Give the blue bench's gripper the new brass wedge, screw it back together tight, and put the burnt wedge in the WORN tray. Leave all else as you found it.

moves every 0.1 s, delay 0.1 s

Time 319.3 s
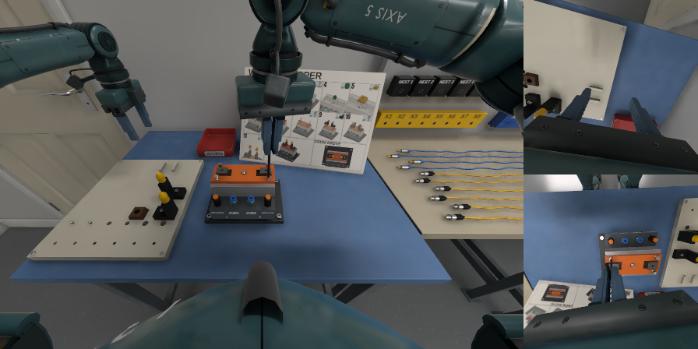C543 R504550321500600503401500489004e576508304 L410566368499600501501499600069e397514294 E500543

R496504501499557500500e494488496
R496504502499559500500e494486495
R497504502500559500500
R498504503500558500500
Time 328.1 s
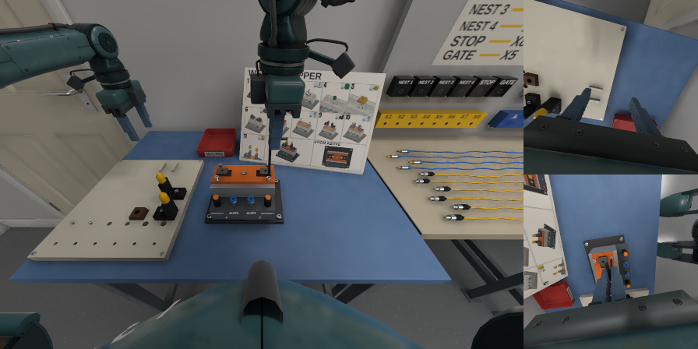C543 R506548323497600499528500404004e570480284 L410566368499600500501500600069e397514294 E500543

R498500504500445500500e504515515
R497500503500445500500
R497500502500445500500
R496501501500445500500
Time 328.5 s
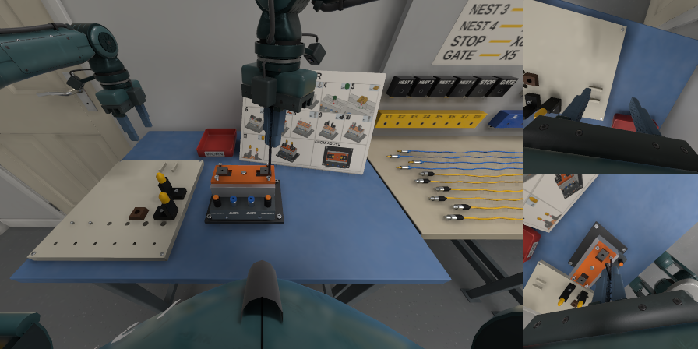C543 R505548325499600497590500456004e572487291 L410566368499600501501499600069e397514294 E500543

R496501500500445500500
R496500499501445500500e499512509
R496500499501444500500e499511508
R497500498500444500500e499511509
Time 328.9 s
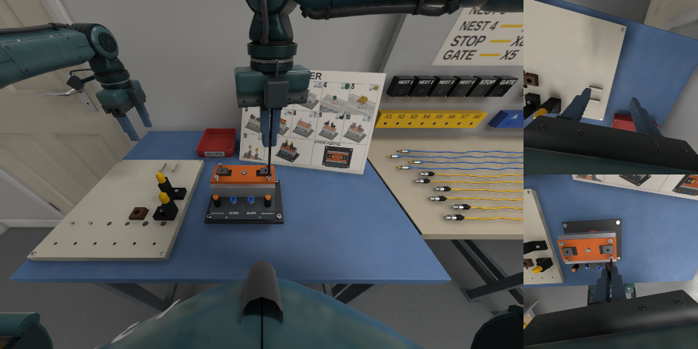C543 R503548324501600498593500537004e571493296 L410566368499600500501500600069e397514294 E500543

R497500498500445500500
R498500497500445500500
R499500496500445499500
R499500496500445499500
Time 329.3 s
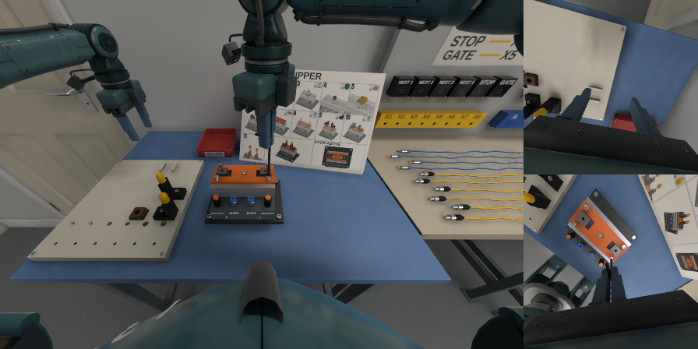C543 R502548323503600499535500594004e572498300 L410566368499600501501500600069e397515294 E500543

R500500496500445500500e502510505
R501501496500445500500e504509504
R501500497500445500500e504511505
R502500497500444499500
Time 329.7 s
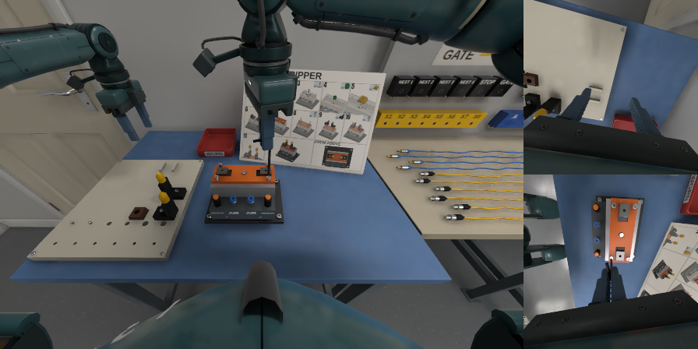C543 R502548322502600502454500589004e573503302 L410566368499600500501500600069e397514294 E500543

R503500498500444499500
R503500498500445500500
R503500498500445500500e505510503
R504500499500445499500
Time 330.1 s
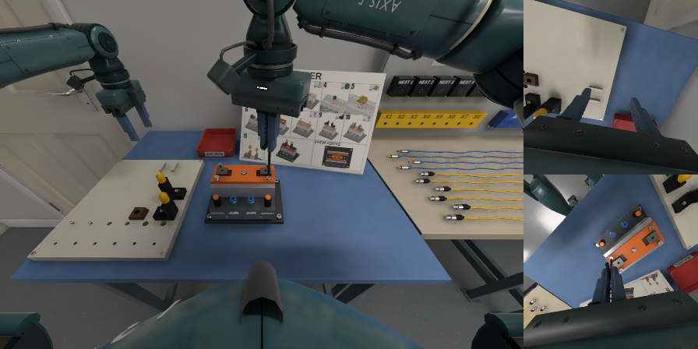C543 R504548321500600503403500526004e575508304 L410566368499600500501500600069e397515294 E500543

R504500500500448499500e505501499
R502500501500467500500e504495497
R500500500
hold
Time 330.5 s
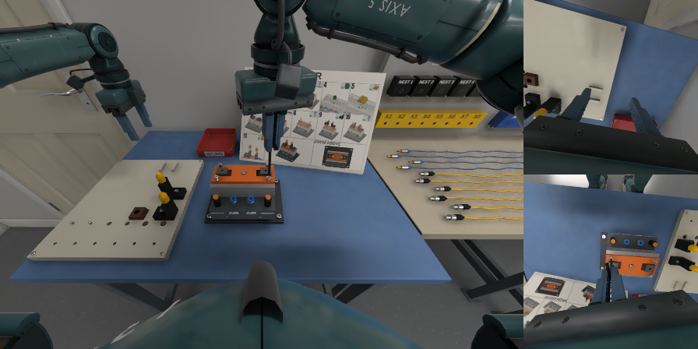C543 R505548321499600503406500466004e577508303 L410566368499600501501499600069e397514294 E500543

R500500500500500500500
hold
R500500500
R500504500
R500508501
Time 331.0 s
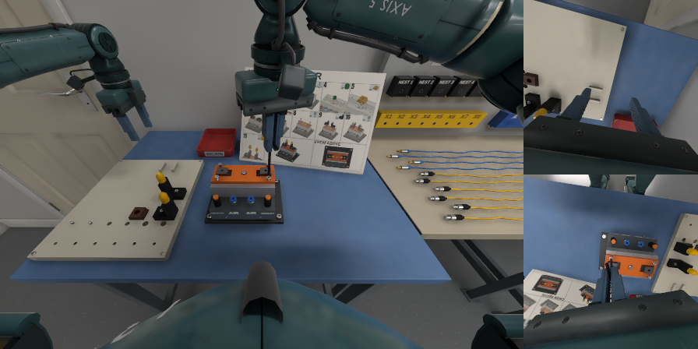C543 R505548321499600503406500466004e577509304 L410566368499600500501500600069e397514294 E500543

R500509501500501499500
R500508500500506500500
R498504500500525500500
R497501499499545500500
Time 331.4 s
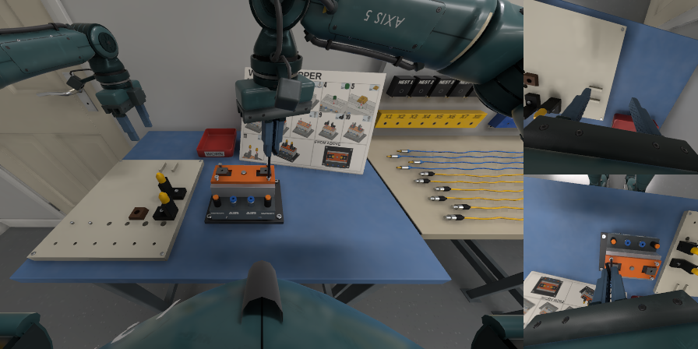C543 R505551321499600504403500474004e577509304 L410566368499600500501500600069e397514294 E500543

R496500500499554500500e494486495
R496500500500555500500e494484494
R497500501500555501500e494487495
R497500502500555501500
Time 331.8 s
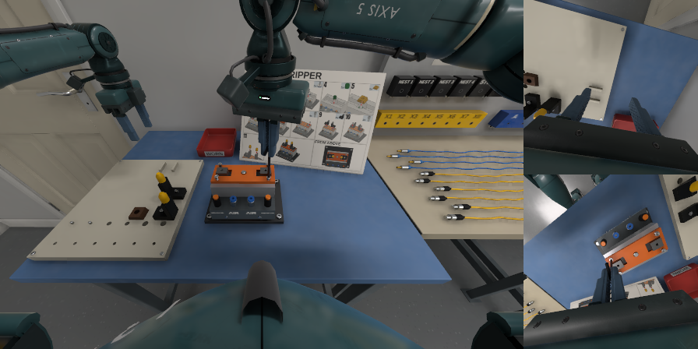C543 R503551321502600503414501551004e574503302 L410566368499600500501500600069e397514294 E500543

R498500503499555501500
R498500503500555501500
R499500503500555500500e496487494
R499500504500555500500
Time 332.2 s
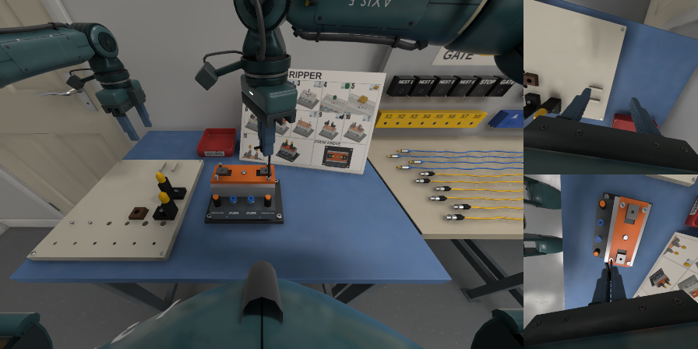C543 R502551322503600500480500598004e572498300 L410566368499600500501500600069e397514294 E500543

R500500504500555500500
R501500503501555501500e498487491
R502500503501555501500
R502500503501555500500
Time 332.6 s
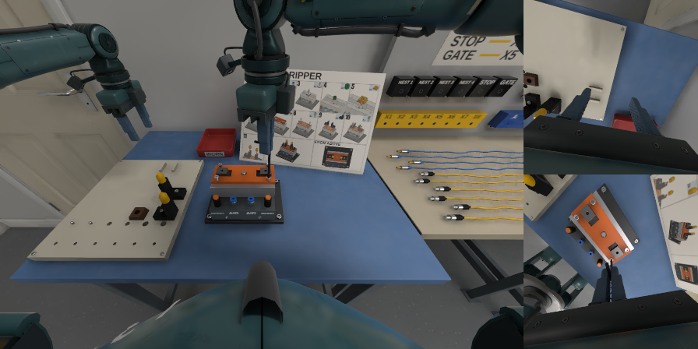C543 R503551324502600498559501581004e571493296 L410566368499600500501500600069e397514294 E500543

R503500503500555500500
R503500502500555500500e499485489
R504500501501555500500
R504500500501555500500
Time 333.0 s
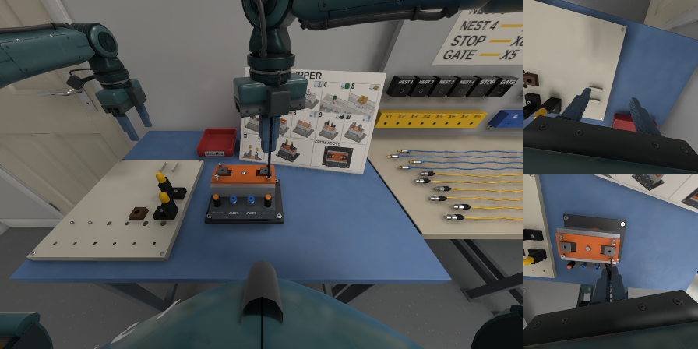C543 R504551325500600497599501511004e571487292 L410566368499600501502499600069e397514294 E500543

R504500500500555500500
R503500499500555500500e495483484
R503500498500555500500
R502500498500555500500
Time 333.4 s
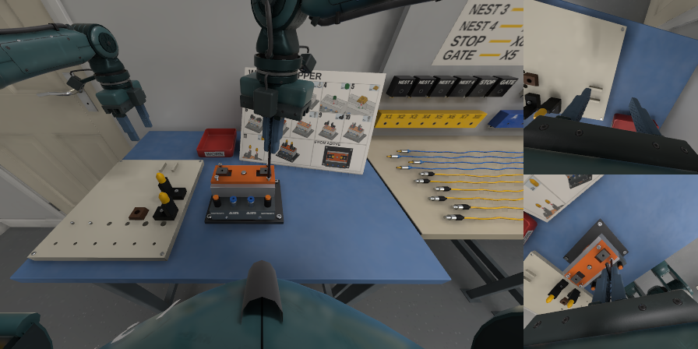C543 R505552324497600498575501434004e569481286 L410566368499600500501500600069e397515294 E500543

R502500497500555500500
R501500497500555500500e485482479
R500500496500555500500
R500499497500547499500
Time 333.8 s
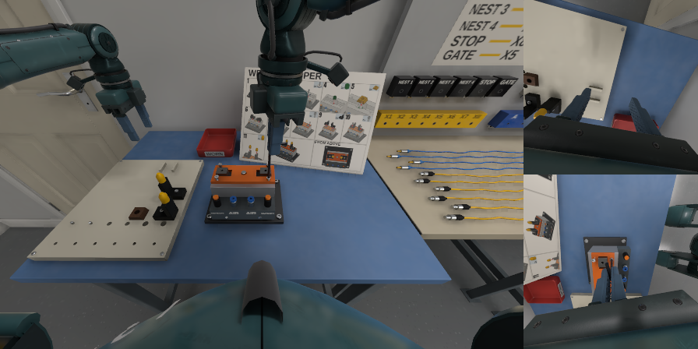C543 R506551323496600500502501400004e564473277 L410566368499600500501500600069e397515294 E500543

R500493500500509499500
R500488502500468499500
R501491503499449500500
R500497504499445500500
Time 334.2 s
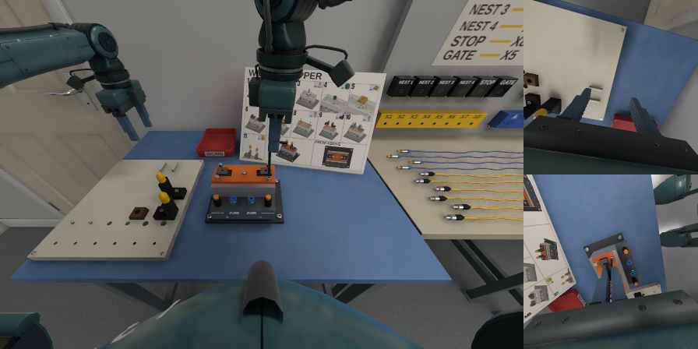C543 R506548323498600501507501400004e566475279 L410566368499600500501500600069e397514294 E500543

R498500504500445500500
R498501503501449500500
R499500502501469500500
R500500500500489500500
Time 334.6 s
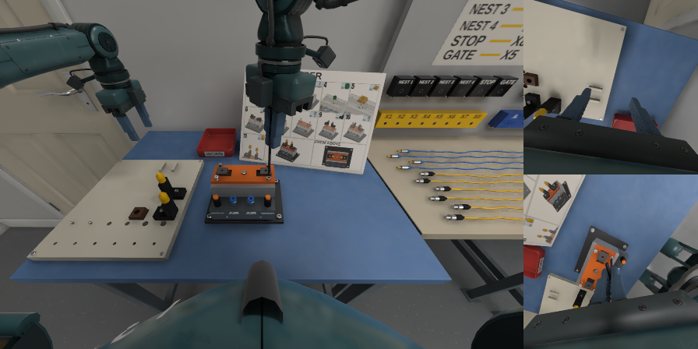C543 R506548324498600498574501433004e570481286 L410566368499600501501500600069e397514294 E500543

hold
hold
R499505500500502500500
R499509499500504500500
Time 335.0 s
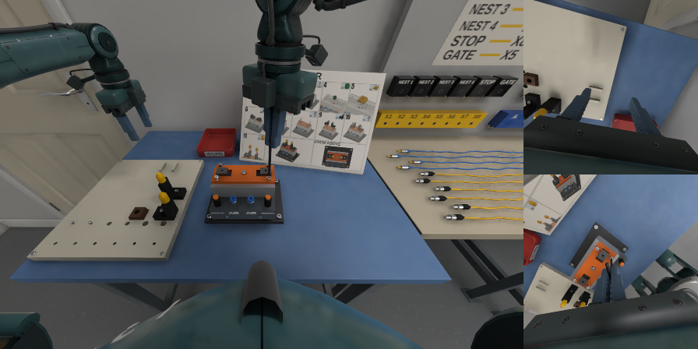C543 R506548324498600498576501435004e570482286 L410566368499600500501500600069e397514294 E500543

R500510499500505500500e497498499
R501507500500508500500
R501503499500524500500
R501502498500542500500
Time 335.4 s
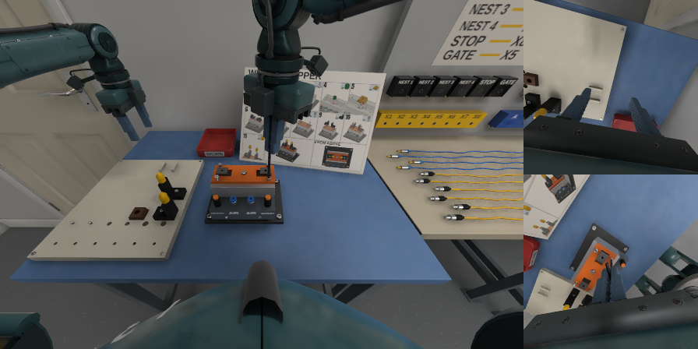C543 R506552324497600498571501429004e569481286 L410566368499600501501500600069e397514294 E500543

R501502497500551500500
R501501496500553500500
R500501496499554500500
R499500497499546500500
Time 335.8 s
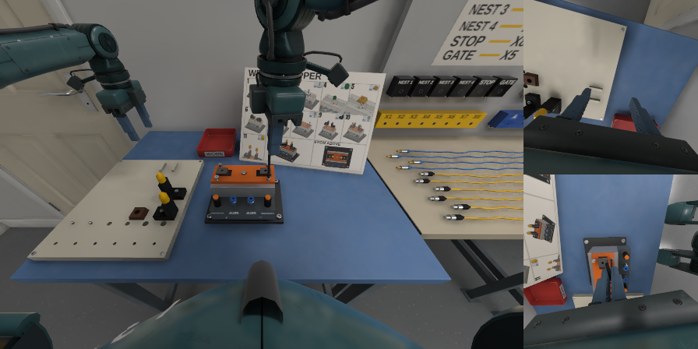C543 R506552323497600501499501400004e564474277 L410566368499600500501500600069e397515294 E500543

R500495500500507500500
R500490502500467500500e510506508
R500491504500448500500
R499496503500445500500
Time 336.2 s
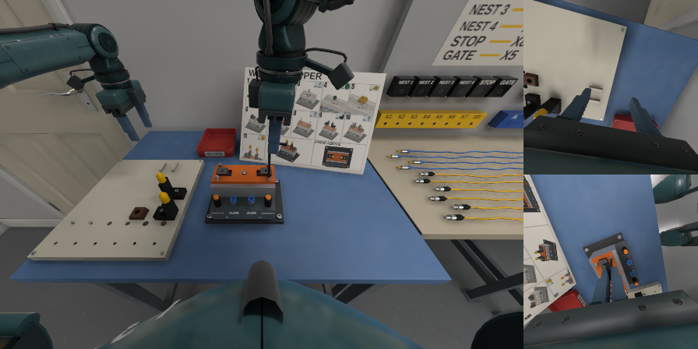C543 R506549323497600500505500400004e566475279 L410566368499600500501500600069e397514294 E500543

R499499503500445500500
R498500503500445500500
R498500503500445499500
R497500502501445499500e503514514
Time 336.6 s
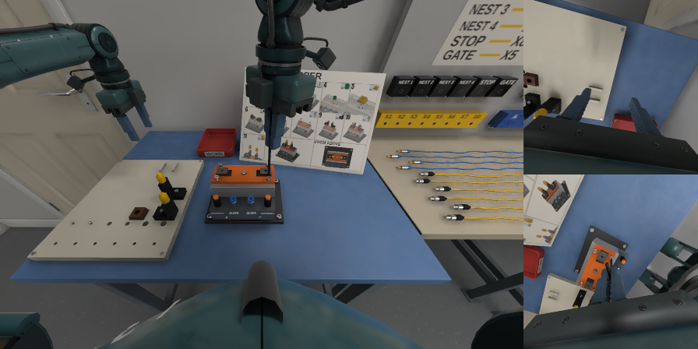C543 R505548324498600498577500437004e570483288 L410566368499600501501499600069e397514294 E500543

R496501501501445500500
R497500500500445500500
R497500500500445500500
R496500499500445500500e500512510
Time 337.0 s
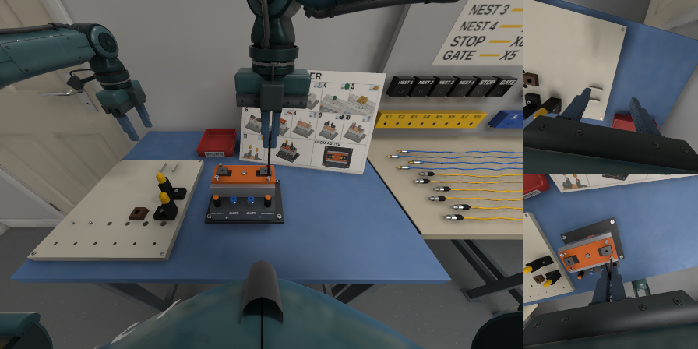C543 R504549325500600497599500515004e571489293 L410566368499600501501499600069e397515294 E500543

R497501498500444500500e499511508
R497500497500444499500
R498500497500445500500
R498500497500445500500
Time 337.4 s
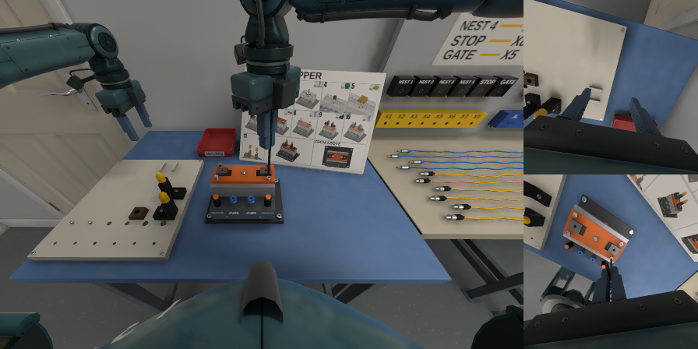C543 R502548324502600498555500583004e571494297 L410566368499600500501500600069e397514294 E500543

R500501496500445500500
R500500496500444499500e503510506
R501500497500445500500e503508505
R501500497500445500500
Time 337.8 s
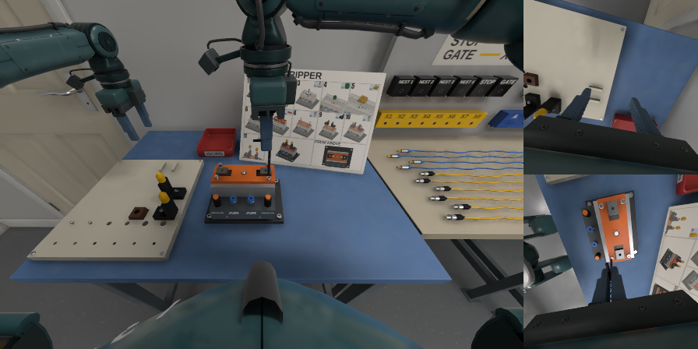C543 R502548322503600500475500597004e573499300 L410566368499600501502499600069e397514294 E500543

R502501497500445500500
R503500498500444499500
R503500498500444499500
R503500498500445500500e505510503
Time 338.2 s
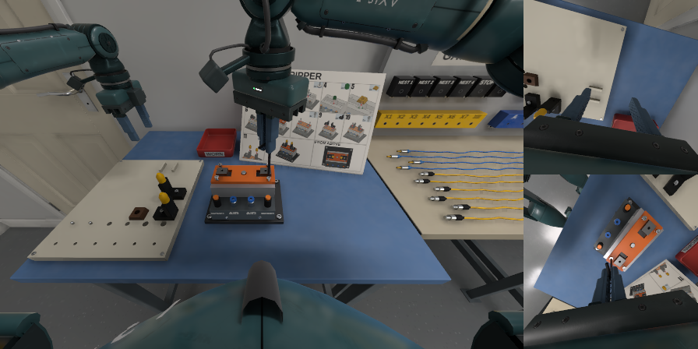C543 R503549321502600502411501547004e575506303 L410566368499600500501500600069e397515294 E500543

R504500499500445500500
R503500500500449500500
R502500501500468500500
R501500501500488499500
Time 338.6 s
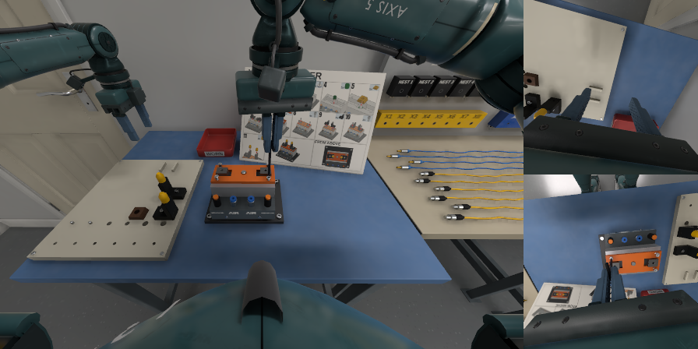C543 R505548321499600502404500473004e577510304 L410566368499600500501500600069e397514294 E500543

R500500500
hold
hold
hold
R500503500501498501500
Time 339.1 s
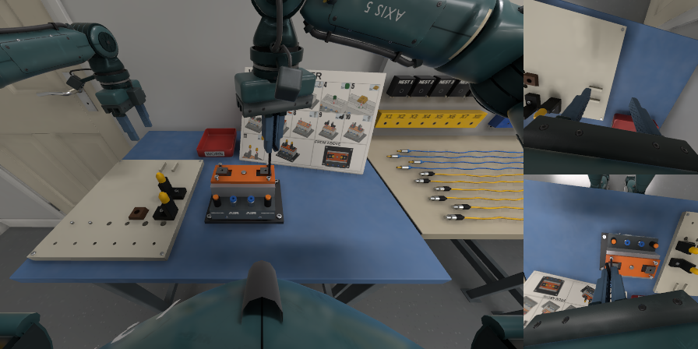C543 R505548321500600502405501468004e576510304 L410566368499600500501500600069e397514294 E500543

R500507500501497501500
R500508500500499501500
R499507500500506500500
R498504500500527500500
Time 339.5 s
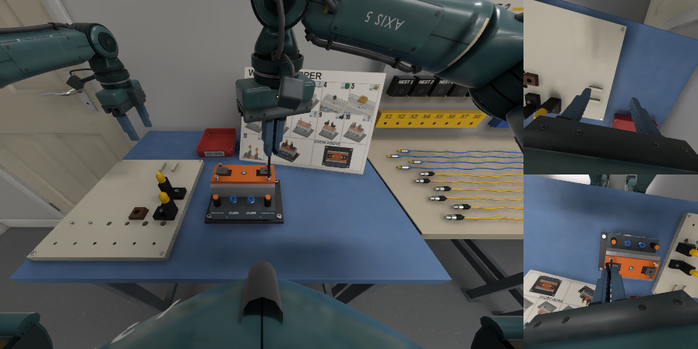C543 R505551321499600503406500467004e577511305 L410566368499600500501500600069e397514294 E500543

R497501500499548501500e496487496
R496501500499558501500
R496501501500559500500
R496501502500559500500
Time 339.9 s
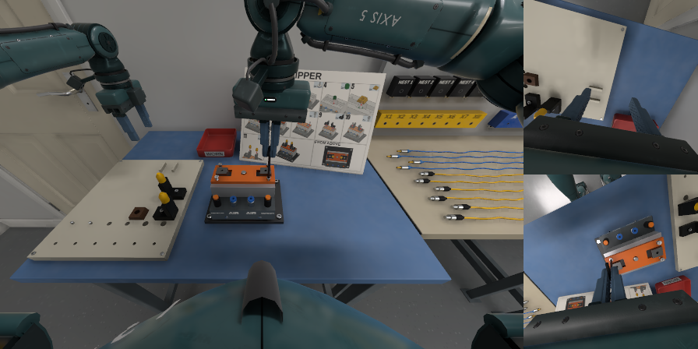C543 R503552321501600503407500536004e575506303 L410566368499600501501499600069e397514294 E500543

R497501502500559501500
R498501503500559501500e495486494
R499501503500559501500
R499501504500560500500
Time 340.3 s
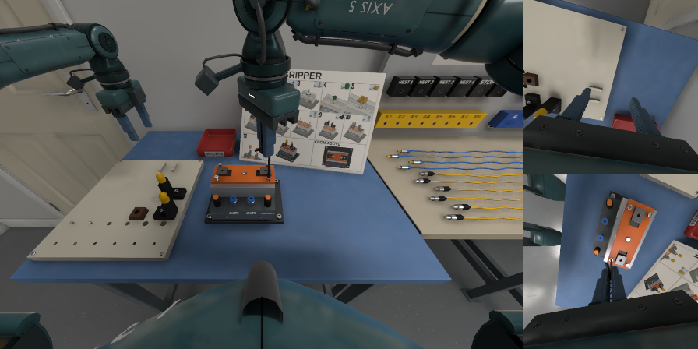C543 R502552322503600501469500595004e572500301 L410566368499600500501500600069e397514294 E500543

R500501504500560500500
R501501504500559501500e498487492
R502501503500559500500e499485491
R502501503500559500500
